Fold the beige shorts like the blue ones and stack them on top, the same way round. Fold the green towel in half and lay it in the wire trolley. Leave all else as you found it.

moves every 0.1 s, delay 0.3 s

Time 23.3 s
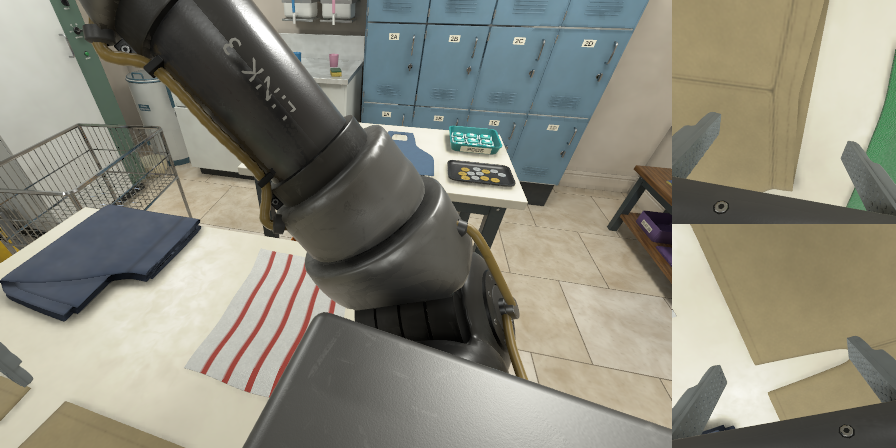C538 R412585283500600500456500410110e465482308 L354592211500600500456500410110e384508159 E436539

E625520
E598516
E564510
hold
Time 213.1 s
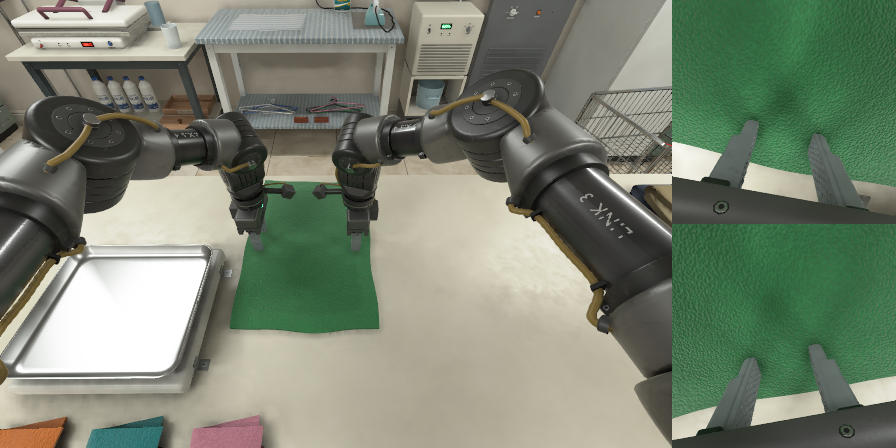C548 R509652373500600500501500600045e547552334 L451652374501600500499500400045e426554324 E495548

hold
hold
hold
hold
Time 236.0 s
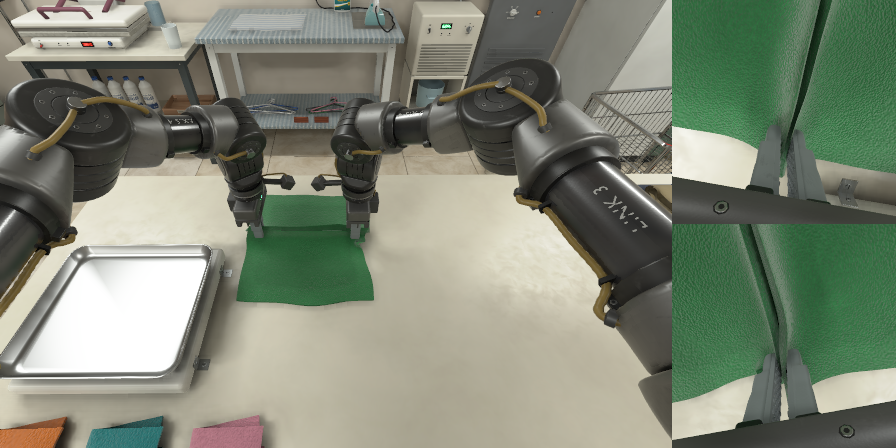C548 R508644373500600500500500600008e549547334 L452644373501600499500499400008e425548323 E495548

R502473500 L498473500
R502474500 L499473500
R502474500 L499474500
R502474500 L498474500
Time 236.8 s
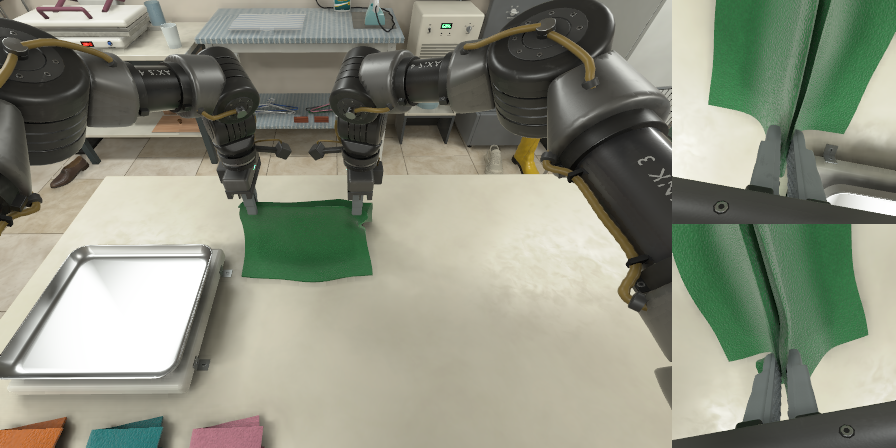C548 R508625373499600500500500600008e551535333 L452625373501600499500499400008e423536322 E495548

R505473497505498500500 L502473494505498500500
R506474496506498500500 L503474492506497500500
R507474496506497500500 L503473491507497500500
R506473496507497500500 L504473491507497501500
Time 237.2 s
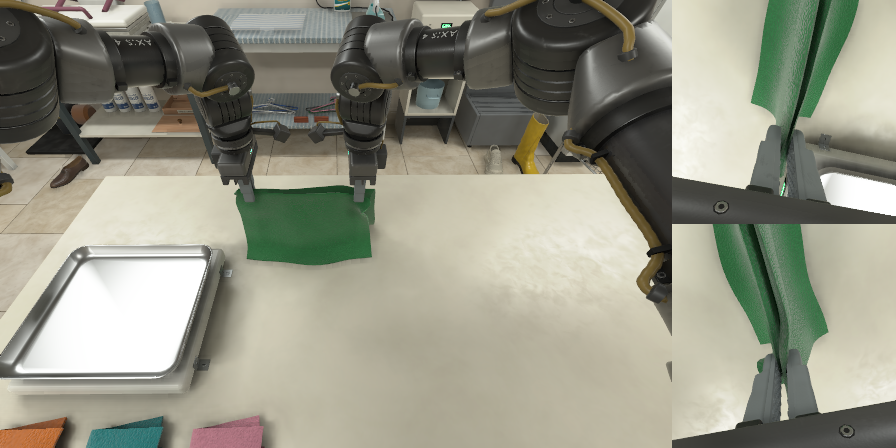C548 R509613373500600505498495600008e555525331 L453613372500600504501504400008e420526319 E495548

R507473496508497500500 L504473491508497501500
R507474495508498500500 L504474491508497501500
R507474496507498500500 L504474492508497501500
R506474497507498500500 L503474492507497501500
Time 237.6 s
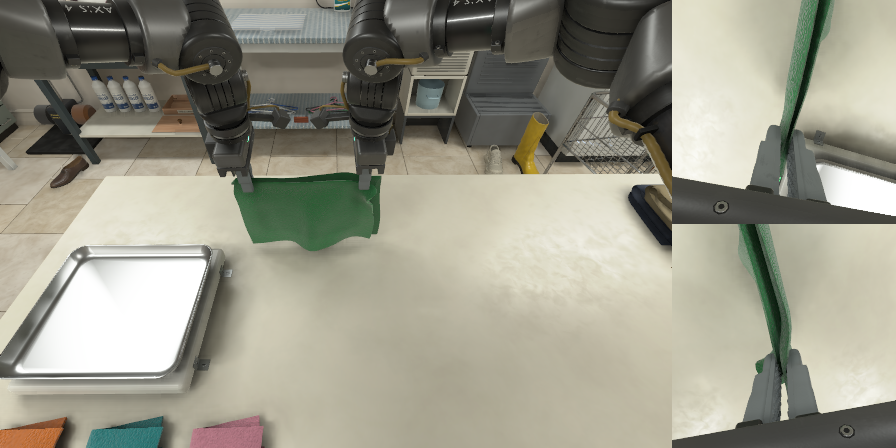C548 R511603371499599514495486599008e562517329 L455603368500599513505513401008e414518315 E495548

R505475497506498500500 L502475494505498501500
R504478498504498500500 L501478495504498501500
R503482499503499499500 L501482497
R503485500 L500485499502499501500e501485492
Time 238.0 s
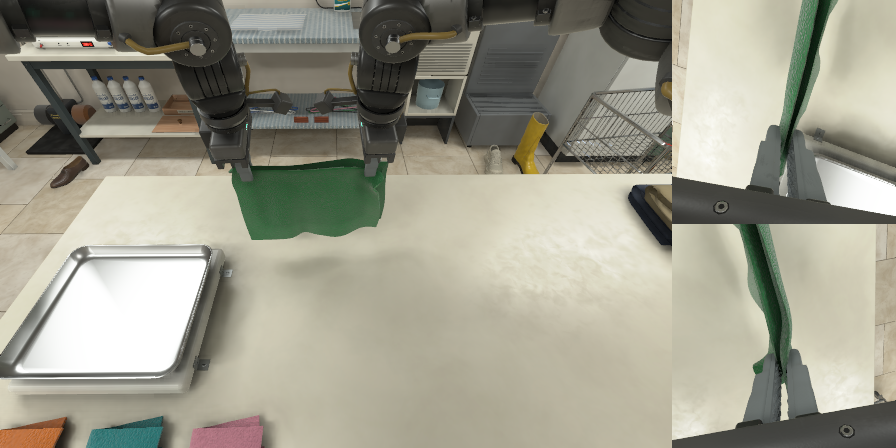C548 R513593369497597523492477597008e567511326 L456593365498597522508522403008e411512312 E495548

R502488500 L499488500e503486493
R501490500501500500500 L499491500e502487493
L499495499e501493496
Le500496498
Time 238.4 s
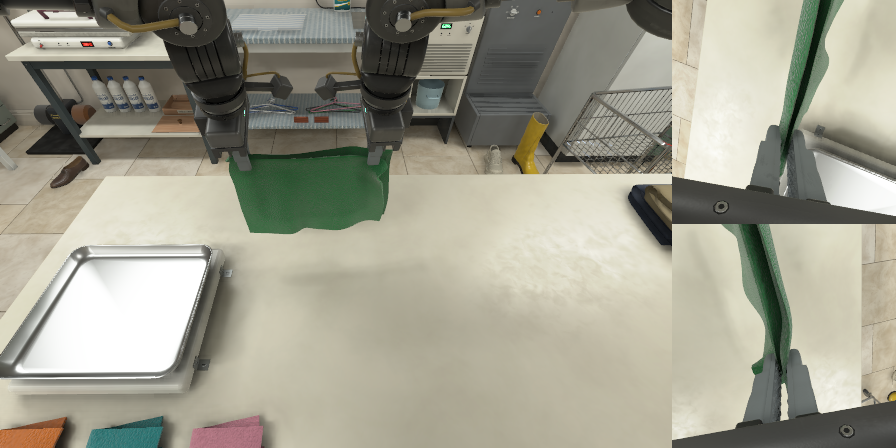C548 R514587369498597525491475596008e568507323 L457587364498597524509524403008e412506309 E495548

L498499500501499500500
L498499501
hold
R502499500
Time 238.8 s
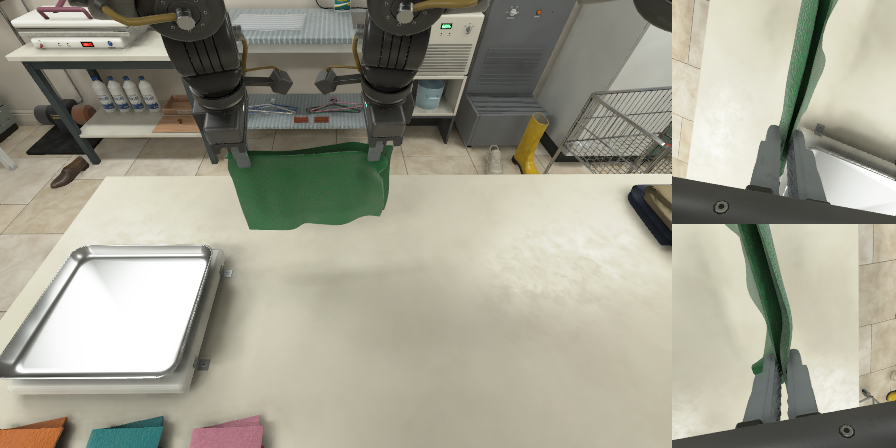C548 R513586369497597525491475596008e568506323 L457586364498597524509524403008e413505309 E495548

hold
hold
hold
hold
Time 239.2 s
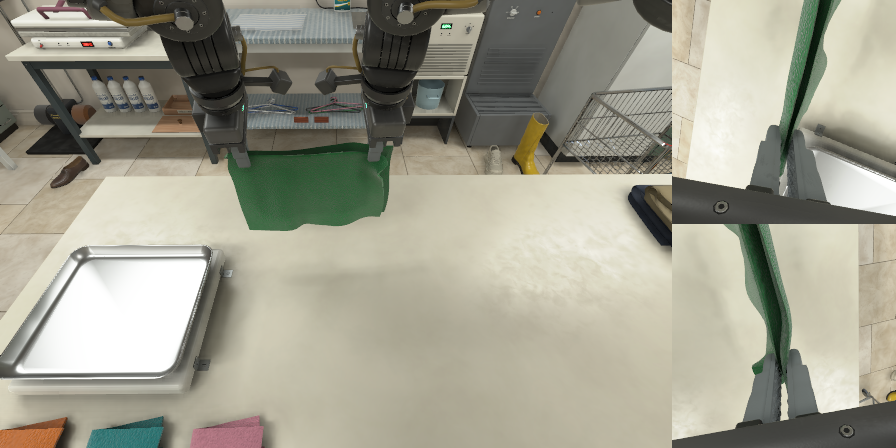C548 R513586369497597525491475596008e568506323 L457586364498597525509525404008e412505309 E495548

hold
hold
hold
hold
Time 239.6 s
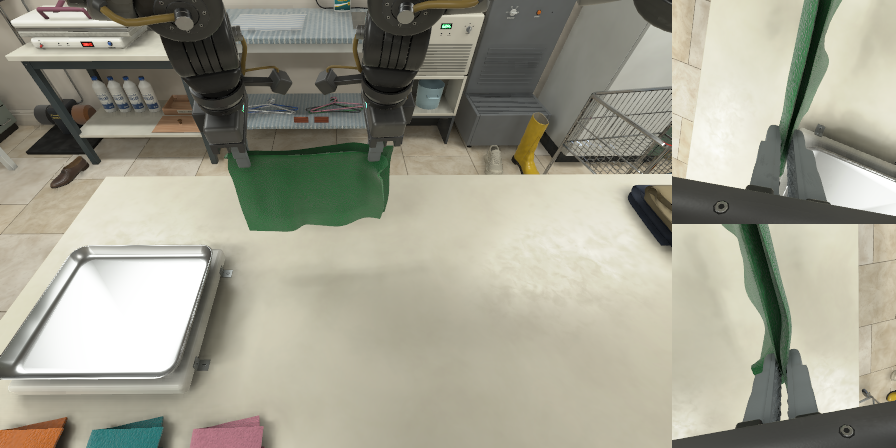C548 R513586369497597525491475596008e568506323 L457586364498597525509525404008e412505308 E495548

hold
hold
hold
hold
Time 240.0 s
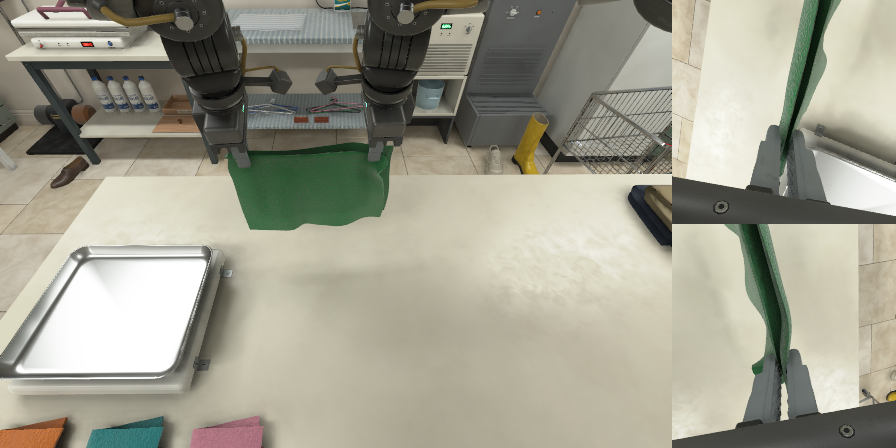C548 R513586369497597525491475596008e568506323 L457586364498597525509525404008e412505308 E495548

hold
hold
hold
hold
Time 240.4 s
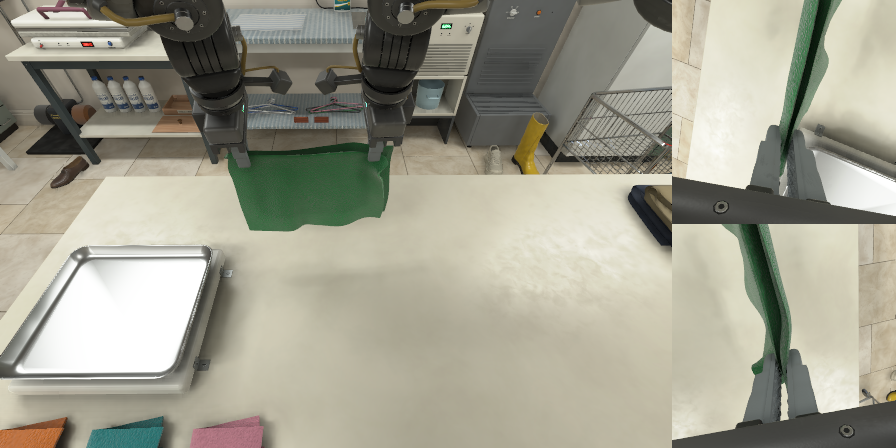C548 R513586369497597525491475596008e568506323 L457586364498597525509525404008e412505308 E495548

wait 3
B496500500
B485500500
B470500500
B457500499
B448500499
B441500499
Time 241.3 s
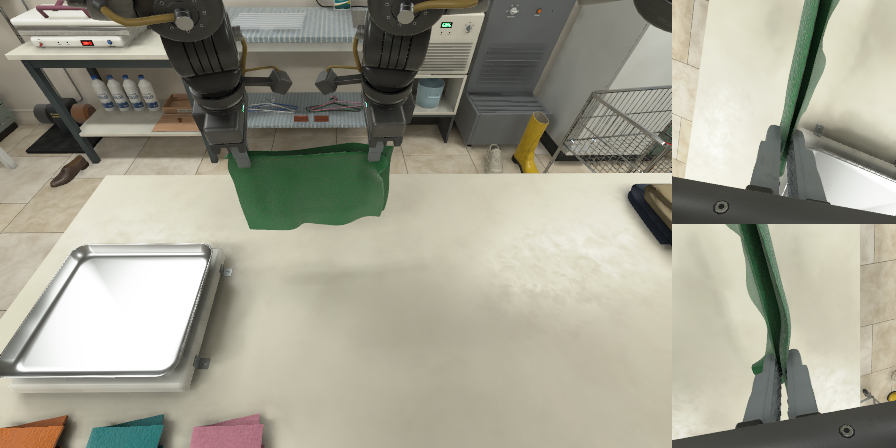C548 R514587369497597525491475596008e568506322 L457587364498597524509524403008e413505307 E495548

B439500500
B441500499
B448500499
B459500499
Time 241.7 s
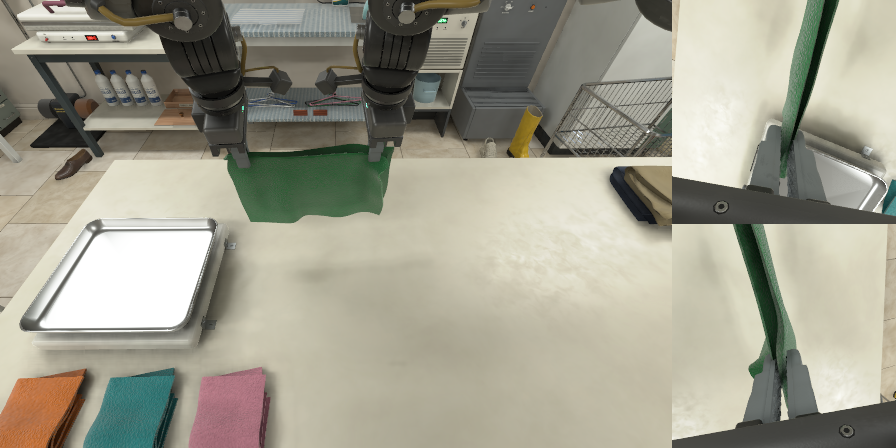C548 R514586369497597525491475596008e568506323 L457586364498597525509525404008e412505308 E495548

B471500500
B486500500
B496500499
B501500495
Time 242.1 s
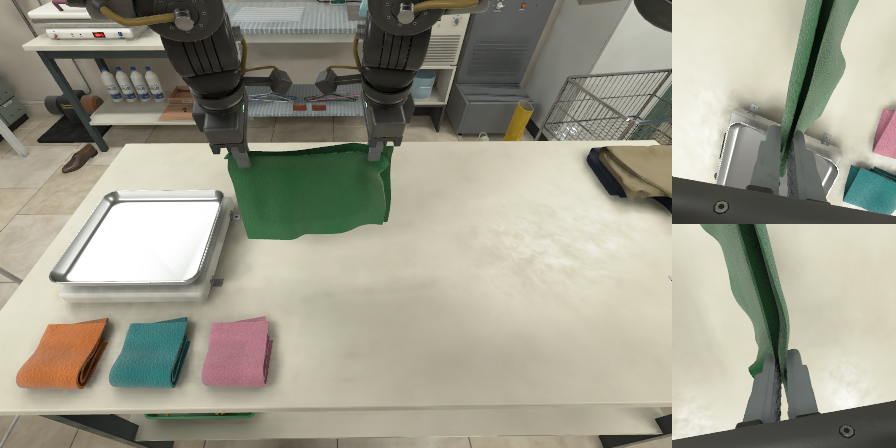C548 R513586369497597525491474596008e568506323 L457586364498597525509525404008e412505308 E495548

B502500489
B503500482
B503500477
L501498498501500501500 B503500473
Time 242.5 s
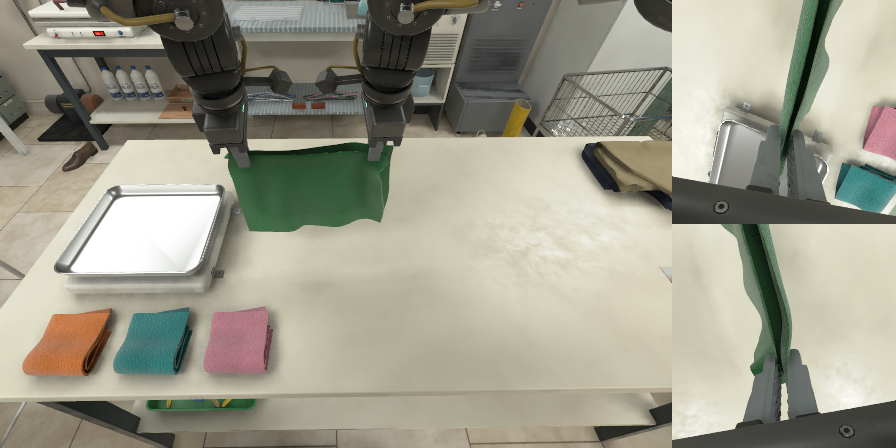C548 R514586369498597525491475596008e569506323 L457586364498597524509525404008e413505309 E495548

R503499500 B504500468
L499500502 B505500463
B505500458
B505500453
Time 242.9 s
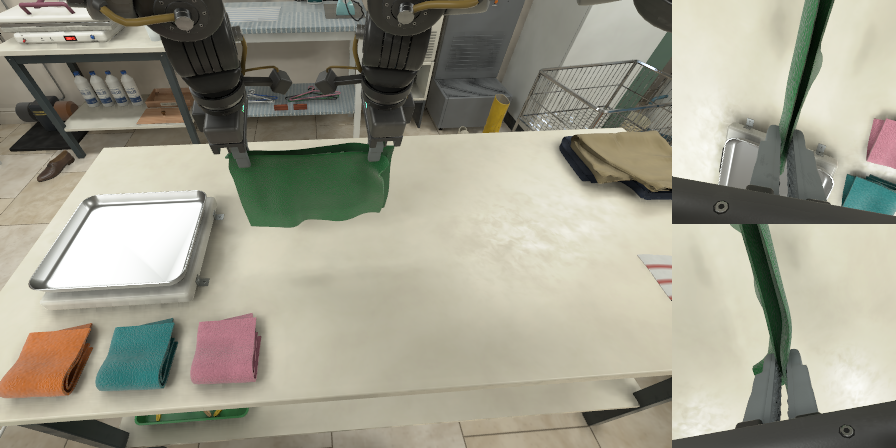C548 R513586369497597525491474596008e568506324 L457586364498597525510525404008e412505309 E495548

L501498499 B506500448
B507500444
R503499500 B508500440
B508500437
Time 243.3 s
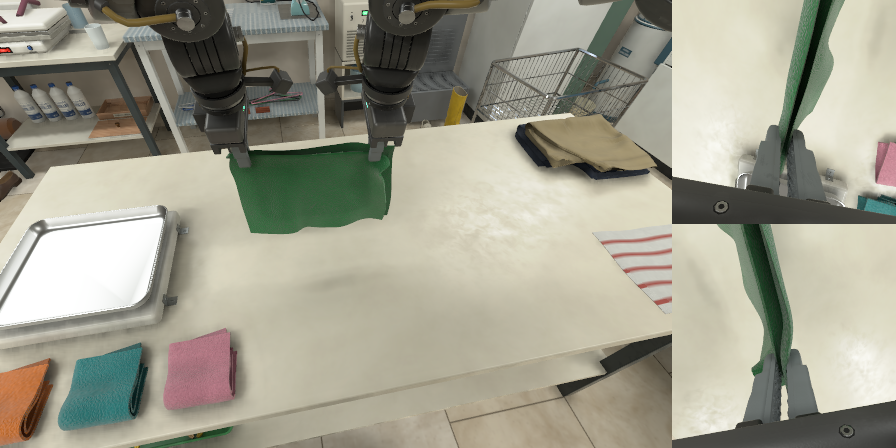C548 R514586369497597525491474596008e571506322 L457586364498597525510525404008e415505311 E495548

B508499433
B509499430
B509499427
B509499425
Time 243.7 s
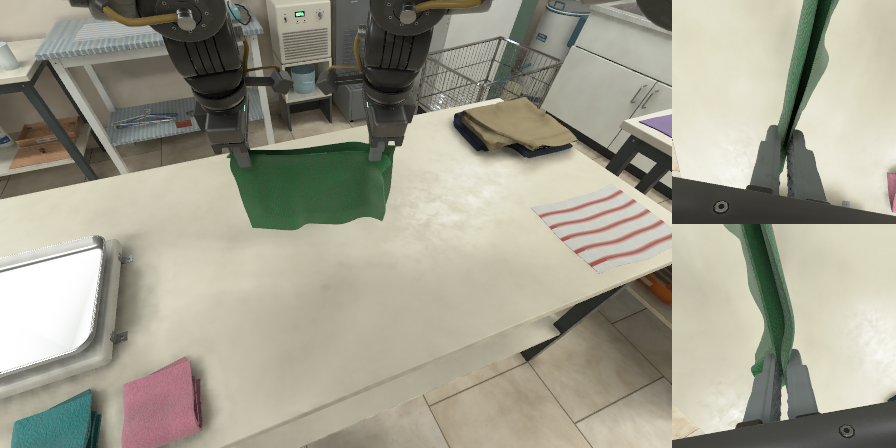C548 R514586369497597525491474596008e572506321 L458586364498597525510525404008e416505311 E495548

B510499421
B510499419
L500499500 B510499417
B510499417
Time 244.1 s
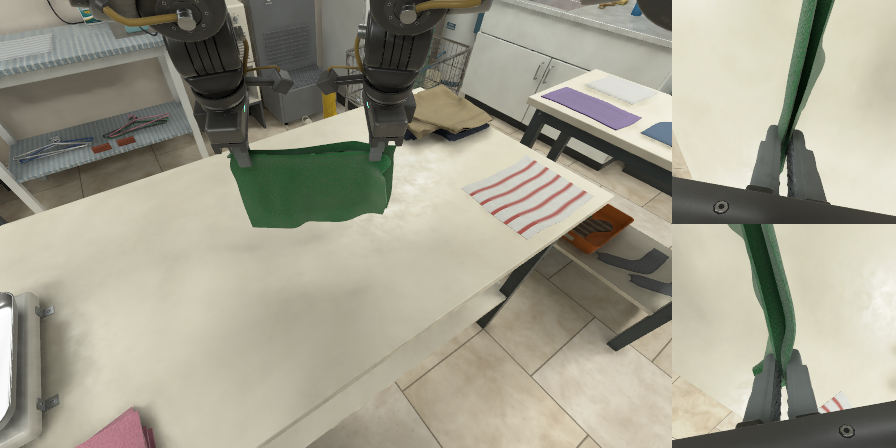C548 R514586369497597526491474596008e572506322 L457586364498597525510525404008e416505312 E495548

R503499499 B511499415
B511499414
B511499413
B511499412
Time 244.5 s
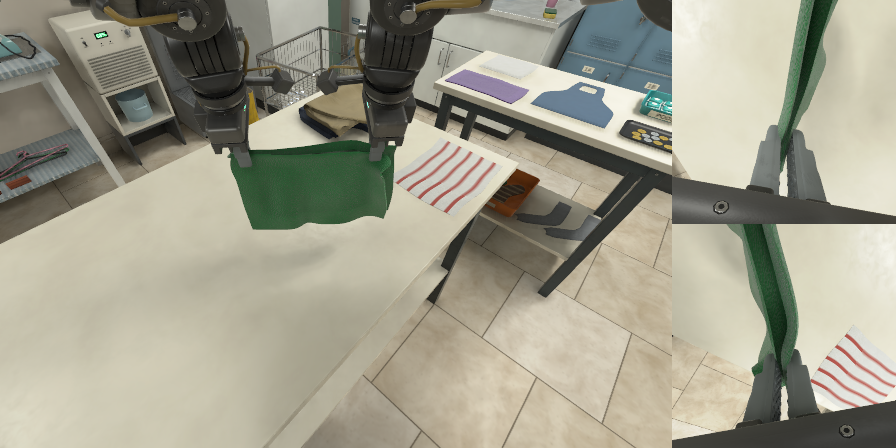C548 R514586369497597525491474596008e569506323 L458586364498597525510525404008e413505308 E495548

B511499412
B510499414
B510499414
B510499416
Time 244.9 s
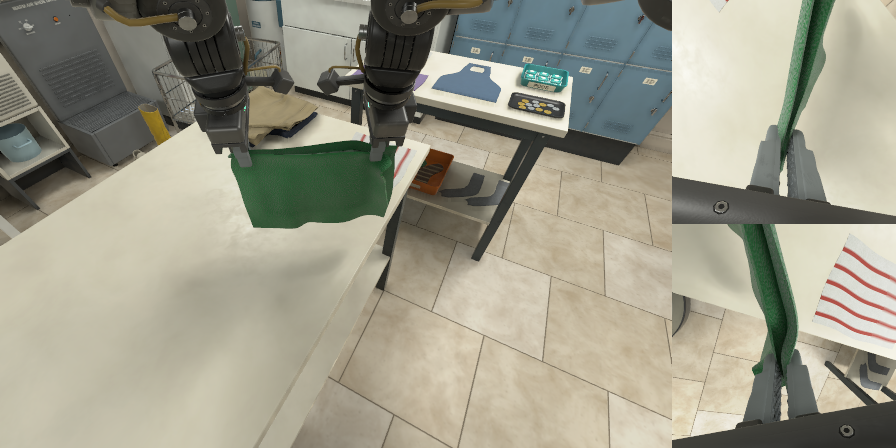C548 R514586369498597525491474596008e569506323 L458586364498597525510525404008e413505308 E495548

B511499416
B510499418
B510499421
B509499423
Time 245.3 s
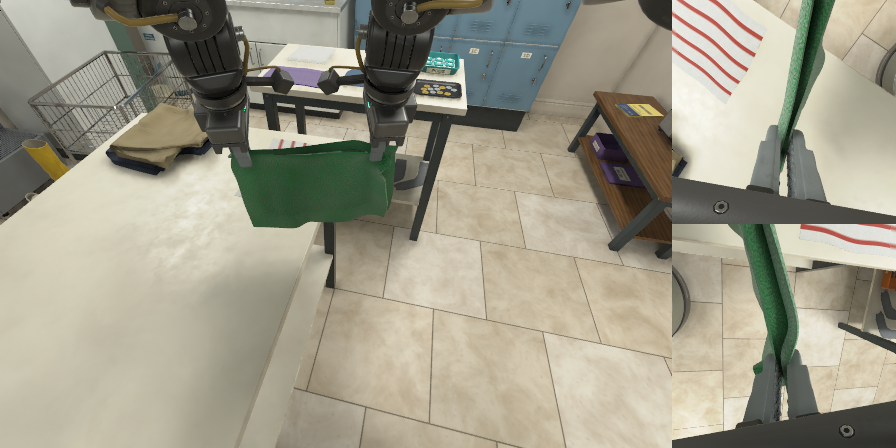C548 R514586369497597526491474596008e572506321 L458586364498597525510525404008e416505312 E495548

B509499425
R500499499 B509499428
B509499431
B508499436
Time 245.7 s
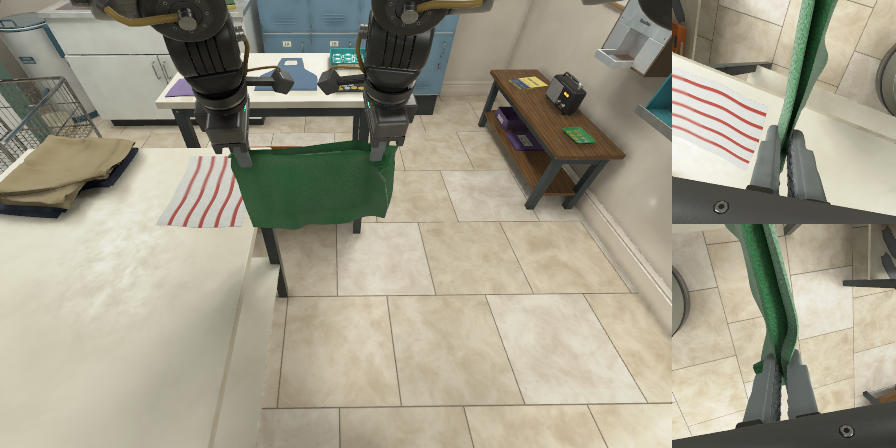C548 R514586369497597525491474596008e572506321 L458586364498597525510525404008e416505311 E495548

B507499439
L498499499 B507499443
B507499446
B506499451
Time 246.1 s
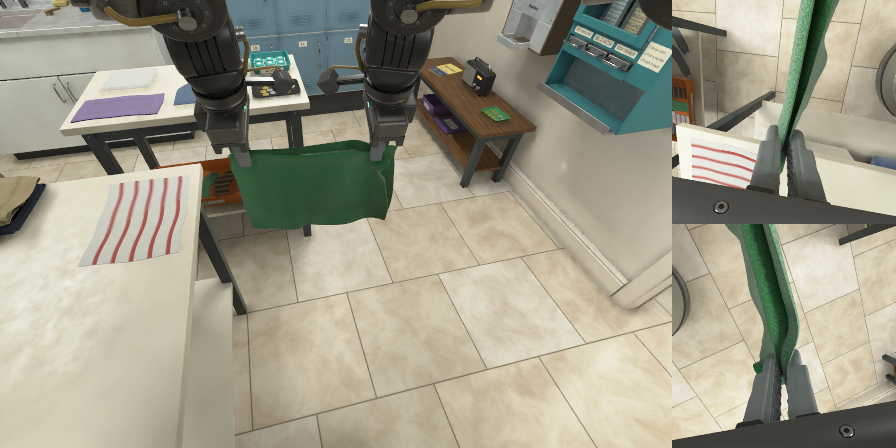C548 R514586369497597526491474596008e569506323 L458586364498597525510525404008e413505308 E495548

R500500500 B505499455
B504499460
R499499499 L498499499 B504499465
B504499471
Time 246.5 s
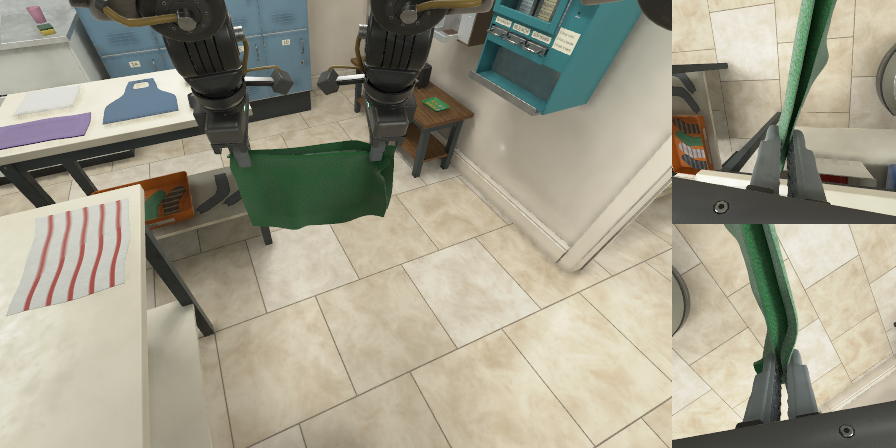C548 R514586369497597526491474596008e570506322 L457586364498597525510525404008e414505310 E495548

B503499475
B502499481
B501499485
R499499499 L498499499 B501499491
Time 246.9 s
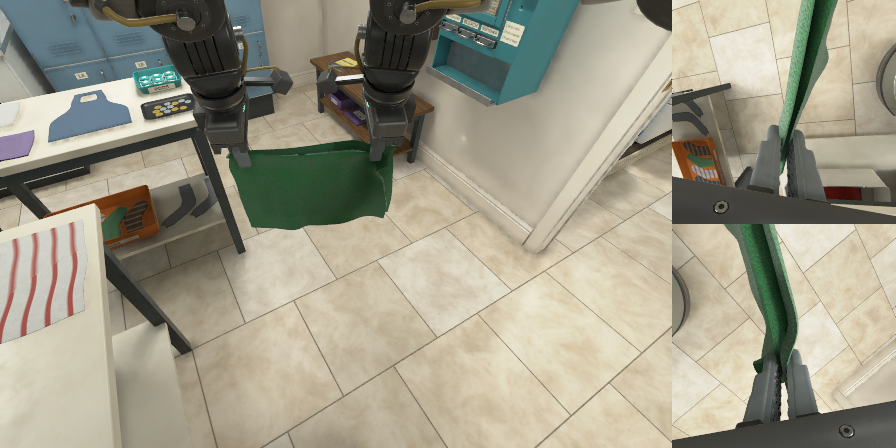C548 R514586369497597526491474596008e568506323 L457586364497597525510525404008e413505309 E495548

hold
hold
hold
hold
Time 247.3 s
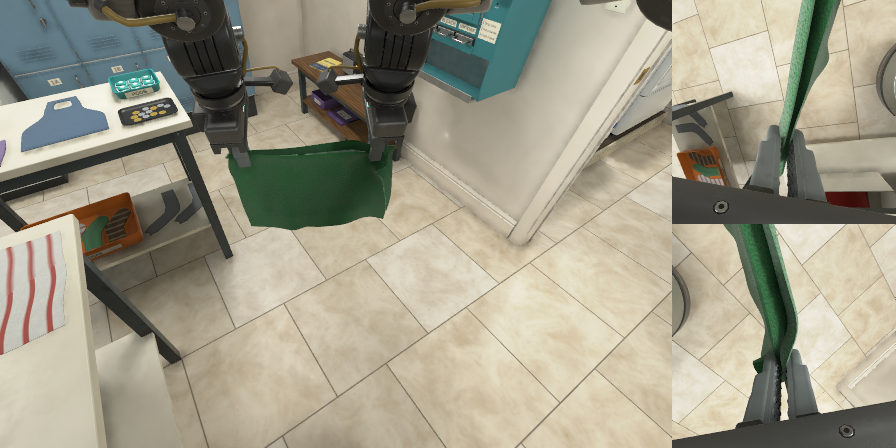C548 R514586369497597526491474596008e568506323 L457586364497597525510525404008e412505308 E495548

R501500500
hold
hold
hold
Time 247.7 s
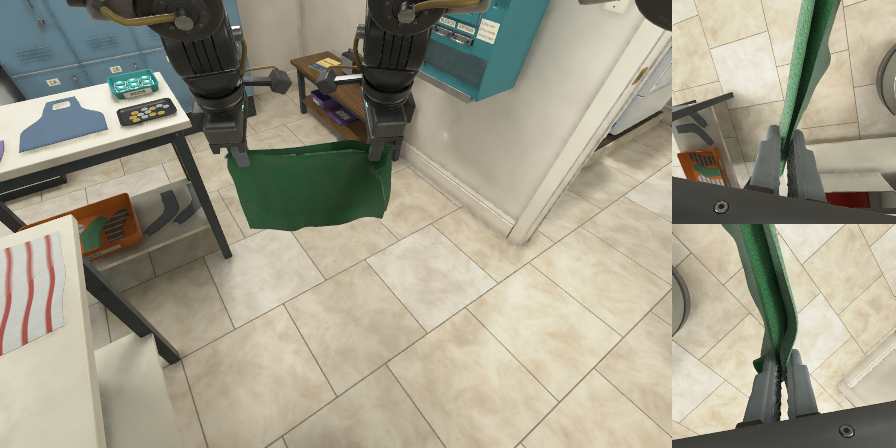C548 R514586369498597526491474596008e568506323 L457586364498597525510525404008e413505308 E495548

R500500500500500500500 L500500500500500500500 B500500500
hold
hold
hold
hold
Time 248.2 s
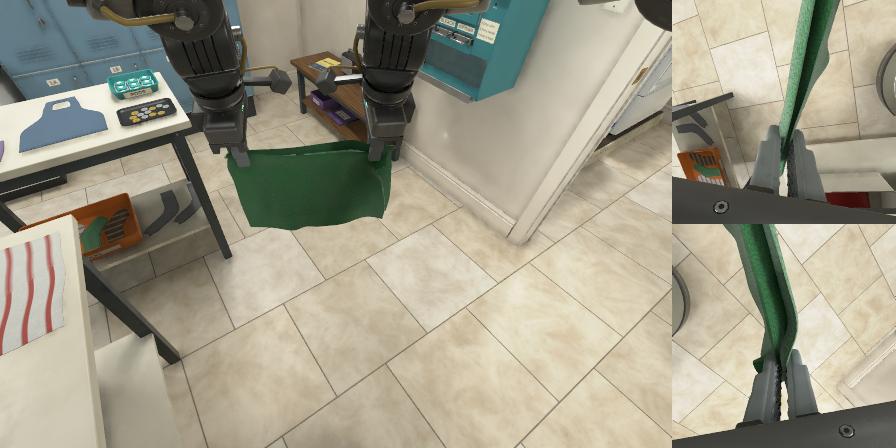C548 R514586369498597526490474596008e568506323 L457586364498597525510525404008e413505308 E495548

hold
hold
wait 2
B503500500
B508500500
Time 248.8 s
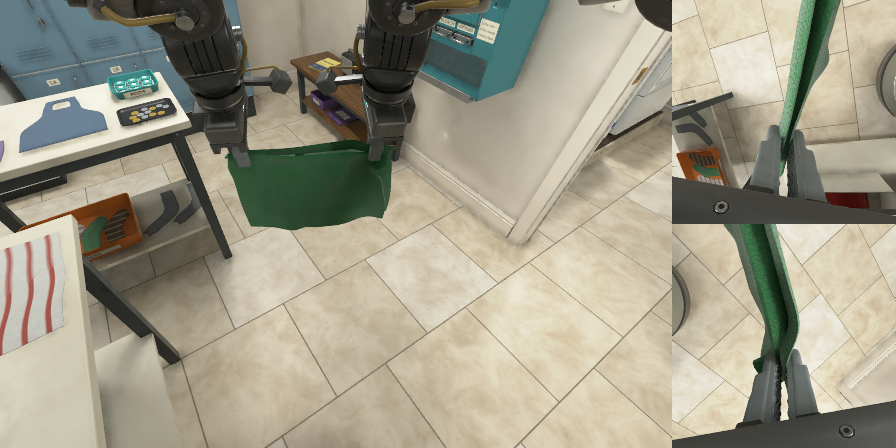C548 R514586369497597526490474596008e568506323 L457586364498597525510525404008e413505309 E495548

B513500501
B518500503
R500501502 B524500504
B529500505
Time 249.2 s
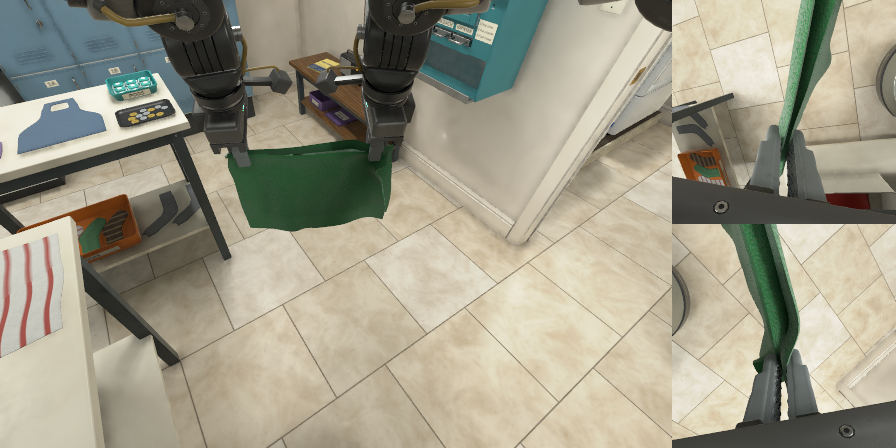C548 R514586369497597526490474596008e568506324 L457586365498597525510526404008e413505309 E495548

B534501505
B538501505
B543501504
B546501503
